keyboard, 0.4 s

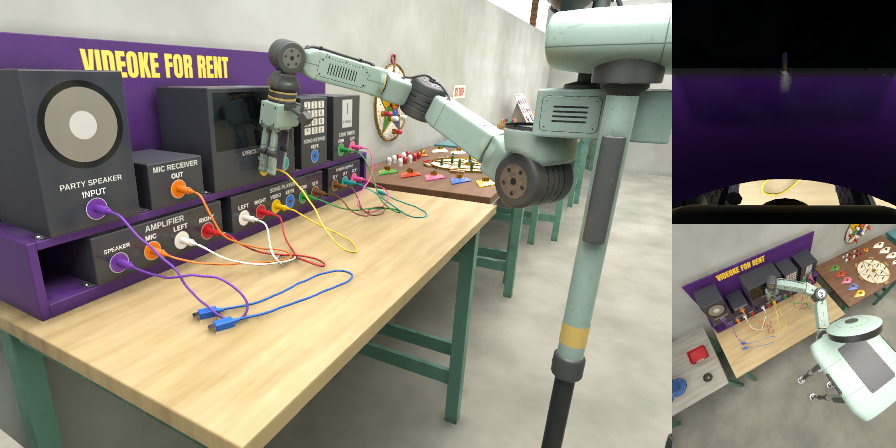R -146 196 1080, -16 98 9, 53 0 85, 38. Base. Camera 369, 0 31 95, 100 -1 0

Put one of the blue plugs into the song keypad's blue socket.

> d4 r30 s26 q1
